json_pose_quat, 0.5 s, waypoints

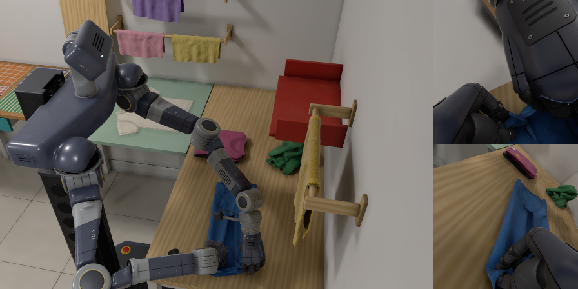R 436 -192 818, 0 5 -100, 4 100 5, 1, tips 14 35 125, 21 50 125, 5 53 125, -13 47 122, -27 49 109. L 555 -183 817, -1 6 -100, -22 97 6, 1, tips 15 -37 125, 22 -53 126, 3 -52 126, -13 -47 122, -28 -49 109. Base. Camera 591 -945 1982, -13 75 -64, 99 17 0
{"right": {"position": [0.436, -0.192, 0.818], "rotation": [0.001, -0.021, -0.999, -0.024], "gripper": 0.001, "thumb": [0.014, 0.035, 0.125], "index": [0.021, 0.050, 0.125], "middle": [0.005, 0.053, 0.125], "ring": [-0.013, 0.047, 0.122], "little": [-0.027, 0.049, 0.109]}, "left": {"position": [0.555, -0.183, 0.817], "rotation": [0.003, 0.112, -0.993, -0.029], "gripper": 0.001, "thumb": [0.015, -0.037, 0.125], "index": [0.022, -0.053, 0.126], "middle": [0.003, -0.052, 0.126], "ring": [-0.013, -0.047, 0.122], "little": [-0.028, -0.049, 0.109]}, "base": [0.000, 0.000, 0.000]}

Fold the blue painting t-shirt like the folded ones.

{"right": {"position": [0.434, -0.179, 0.840], "rotation": [0.000, -0.017, -1.000, -0.014], "gripper": 0.000, "thumb": [0.019, 0.072, 0.107], "index": [0.019, 0.032, 0.117], "middle": [0.005, 0.043, 0.121], "little": [-0.028, 0.048, 0.109]}, "left": {"position": [0.554, -0.168, 0.838], "rotation": [0.000, 0.132, -0.991, 0.002], "gripper": 0.000, "thumb": [0.019, -0.073, 0.107], "index": [0.018, -0.029, 0.115], "middle": [0.005, -0.042, 0.121], "ring": [-0.012, -0.048, 0.122]}}
